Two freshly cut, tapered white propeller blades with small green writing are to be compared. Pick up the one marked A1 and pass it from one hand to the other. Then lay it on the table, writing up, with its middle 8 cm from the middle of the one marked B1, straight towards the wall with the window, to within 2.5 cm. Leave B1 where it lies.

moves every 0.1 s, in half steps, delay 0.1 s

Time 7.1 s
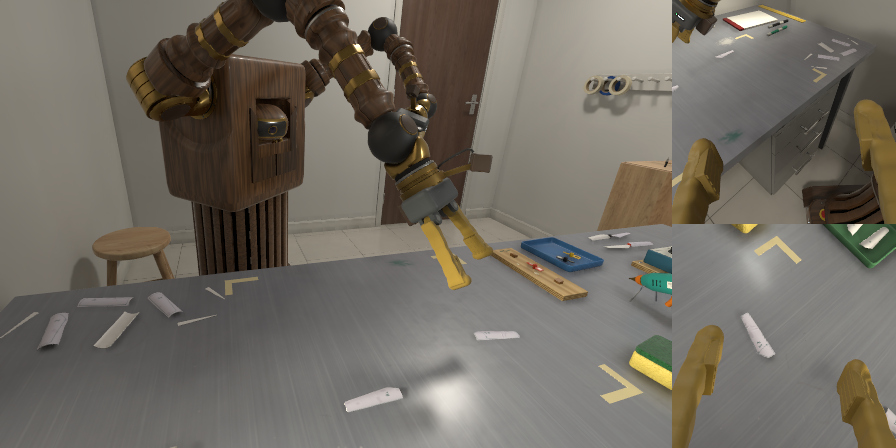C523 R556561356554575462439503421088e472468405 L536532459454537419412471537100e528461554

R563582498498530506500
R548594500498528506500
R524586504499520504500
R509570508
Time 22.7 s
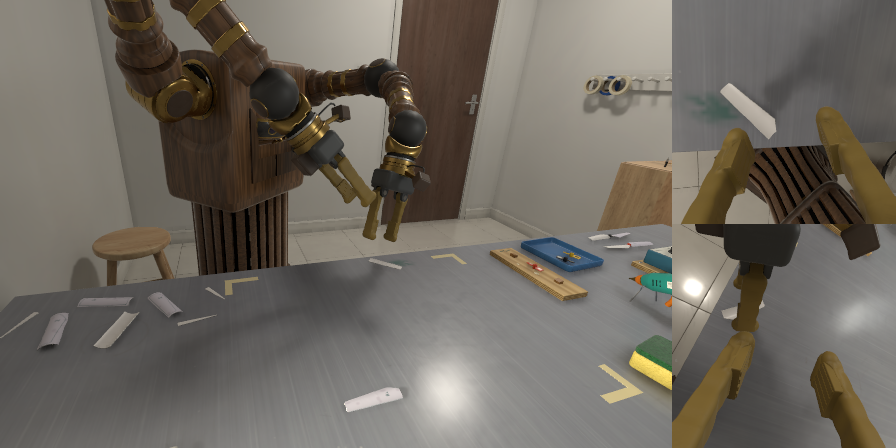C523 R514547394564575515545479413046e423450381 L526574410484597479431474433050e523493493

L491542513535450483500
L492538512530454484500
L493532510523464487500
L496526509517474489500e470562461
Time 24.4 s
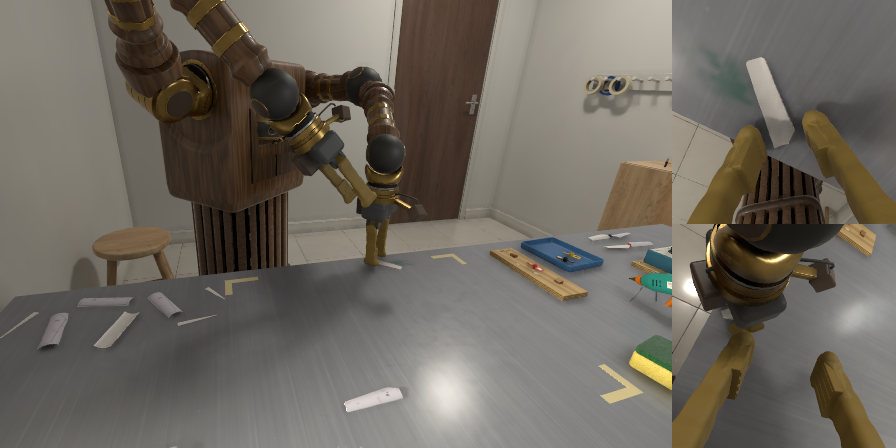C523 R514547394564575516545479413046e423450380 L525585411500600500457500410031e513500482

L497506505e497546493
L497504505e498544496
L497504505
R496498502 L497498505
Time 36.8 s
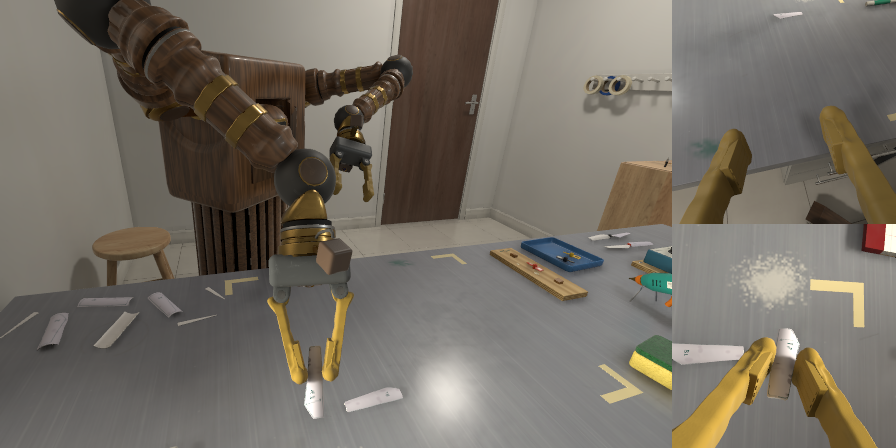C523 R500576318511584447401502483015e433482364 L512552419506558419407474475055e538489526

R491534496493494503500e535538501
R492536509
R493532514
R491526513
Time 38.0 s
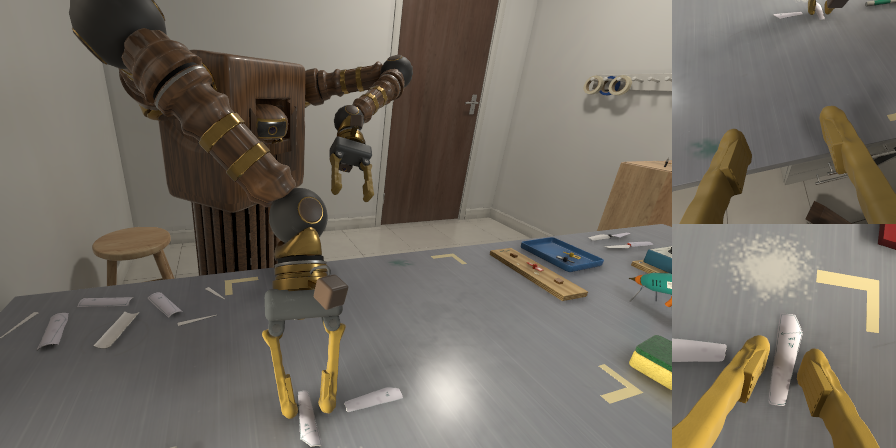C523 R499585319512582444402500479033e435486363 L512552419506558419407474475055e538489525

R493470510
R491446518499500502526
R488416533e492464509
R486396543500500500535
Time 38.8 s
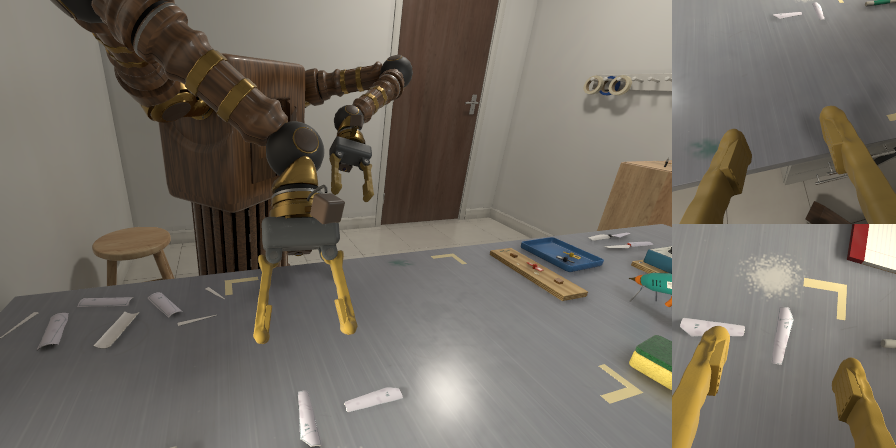C523 R497562329513582444402501479080e425472366 L512552419506558418407474475055e538489525

hold
hold
hold
hold
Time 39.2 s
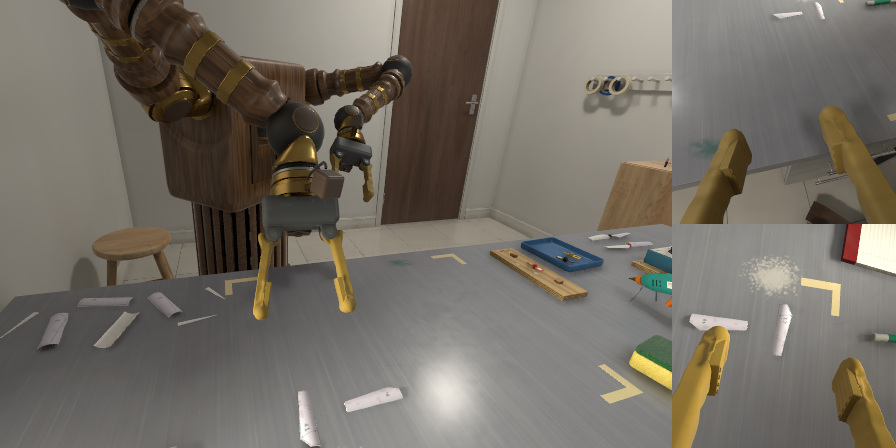C523 R497561329512582444402500479080e424471366 L512552419506558419407474475055e538489526

hold
hold
hold
hold
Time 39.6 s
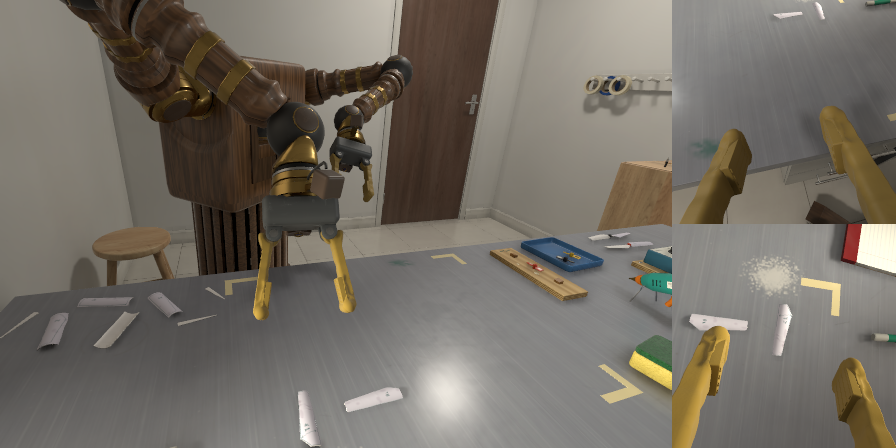C523 R497561329512582444402500479080e425471366 L512552419506558419407474475055e538489526

hold
hold
hold
hold
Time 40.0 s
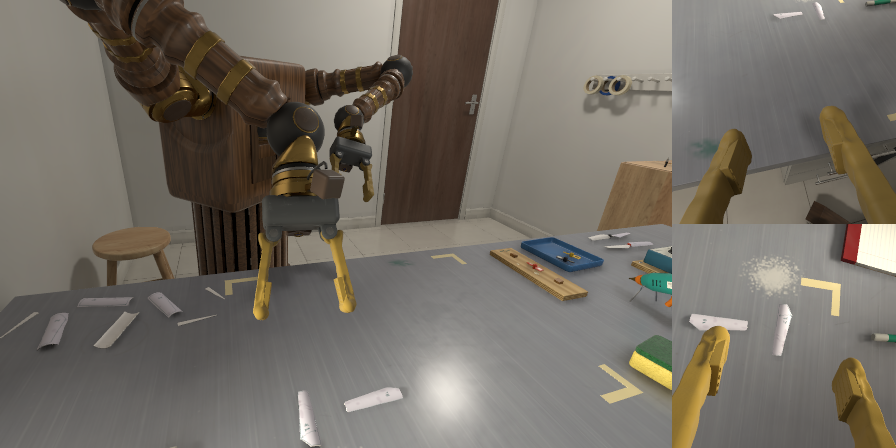C523 R497561329512582444402500479080e425471366 L512552419506558419407474475055e538489526

done
